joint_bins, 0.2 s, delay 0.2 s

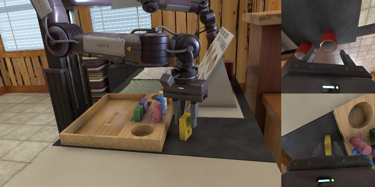R joints 17 0 -6 70 -34 -87 -47, 522 -150 50, 0 -1 -100, -100 6 0, 37. L joints 4 56 10 57 -65 -21 40, 448 616 111, 34 -3 -94, 8 100 0, 84. Torso joints 836. Base. Camera 725 -691 341, -51 80 -33, 86 51 -9

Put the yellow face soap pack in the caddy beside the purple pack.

128 128 128 128 128 128 128 78 128 128 128 128 128 128 128 194 128 128 128 128
